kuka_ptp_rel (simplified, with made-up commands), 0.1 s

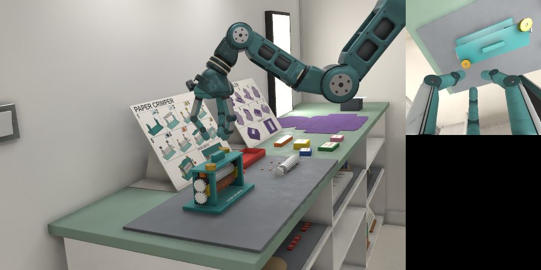R joints 17 31 95 10 -87 168, 571 -129 1070, 0 0 -100, -100 3 0, 35, tips 0 -27 153, 22 13 153, -22 13 153. Torso joints 812. Base. Camera 830 900 1277, -21 -96 -19, -97 22 -7

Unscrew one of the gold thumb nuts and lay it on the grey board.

PTP_REL {A1 0.03, A2 -0.06, A3 0.18, A4 0.03, A5 -0.09, A6 0.00}
GRIP(35.5)
SET_base({forward -0.1, left 0.0, turn_left -3.02})
